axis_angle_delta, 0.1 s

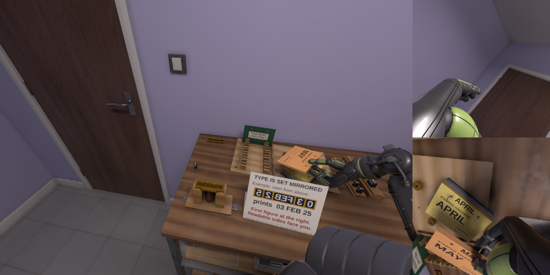R 246 -615 132, 97 11 -22, -22 -4 -98, 3, tips 15 37 124, 24 54 126, 5 55 125, -10 42 56, -22 42 51. L 340 377 493, 75 -65 12, -57 -73 -38, 96, tips 15 12 123, 21 -106 124, 4 -106 125, -13 -107 122, -28 -104 102. Base. Head -33 36. Camera 93 -49 574, 68 -44 -59, -54 -84 0

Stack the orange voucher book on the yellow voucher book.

right position: -0.2 -1.1 -0.8; rotation: -0.29 0.91 -0.31 1.6; gripper: 0.0; thumb: 0.2 1.9 -0.8; index: -0.2 -1.0 -0.4; middle: 0.0 -0.9 -0.4; ring: 0.0 0.0 0.1; little: 0.0 0.0 0.0
left position: 0.0 0.0 0.0; rotation: -0.55 0.84 0.01 0.1
base: 0.0 0.0 0.0
head: 0.2 -0.1
